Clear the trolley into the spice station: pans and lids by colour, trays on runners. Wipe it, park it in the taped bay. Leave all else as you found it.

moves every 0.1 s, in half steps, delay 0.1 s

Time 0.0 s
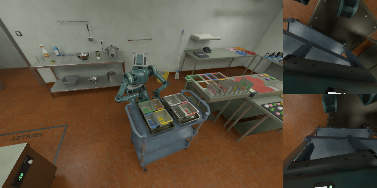C540 R507795532500600500582500558110e435747511 L565807563500600500581500558110e610760623

hold
B500501500
B500505499
B500511498
B500516498
B500520497
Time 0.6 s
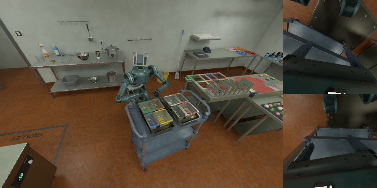C540 R508795533500600500582500558110e437747513 L567807564500600500581500558110e612760624

B501524496
B501528496
B500531496
B500533495
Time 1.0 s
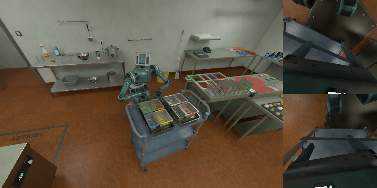C540 R516795539500600500582500557110e444747519 L575807569500600500582500557110e620760628

B500535494
B501535494
B501535495
B501535495
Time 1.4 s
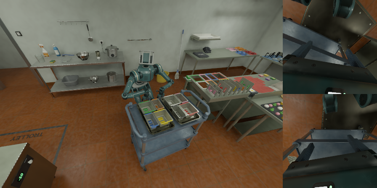C540 R527795548500600499583501555110e455747529 L587807577500600500583500556110e633760635

B500533495
B500531495
B500529495
B501525496
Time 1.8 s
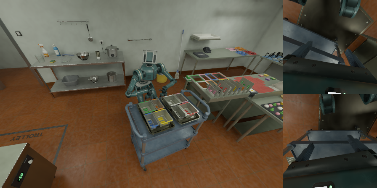C540 R538795556500600499584500554110e466747538 L598807584500600500584500555110e646760642

B501521497
B500517498
B500513498
B500508499
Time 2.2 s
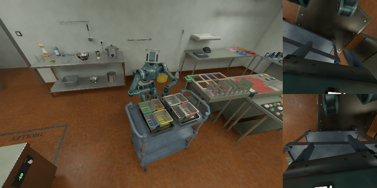C540 R546795561500600499585501553110e473747544 L606807588500600500584500554110e654760646

hold
hold
hold
R500498500 L500498500
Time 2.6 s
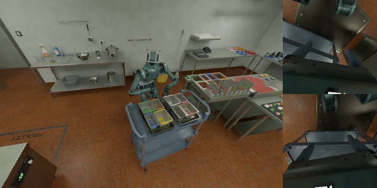C540 R547795562500600499585500553110e475747545 L608807589500600500584500554110e656760647

R500490500e500490500 L500490500e500490500
R500478500e500476500 L500478500e500476500
R500468500e500466500 L500468500e500466500
R500460500e500462500 L500460500e500462500
